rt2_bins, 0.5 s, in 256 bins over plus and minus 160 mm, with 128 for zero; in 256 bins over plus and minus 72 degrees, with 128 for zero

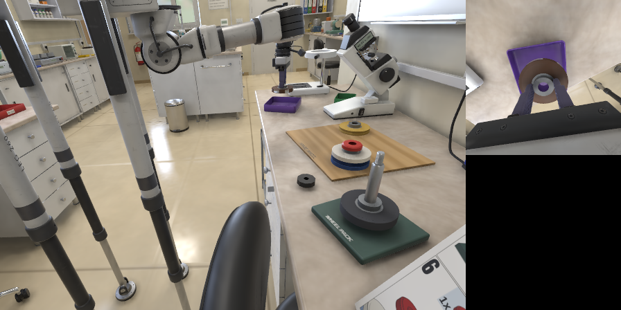R 766 253 880, 0 0 -100, -64 -77 0, 39. Base. Camera 176 -765 1140, 26 84 -47, 94 -34 -8

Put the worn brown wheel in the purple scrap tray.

0 128 129 116 128 128 128 254 128 128 128
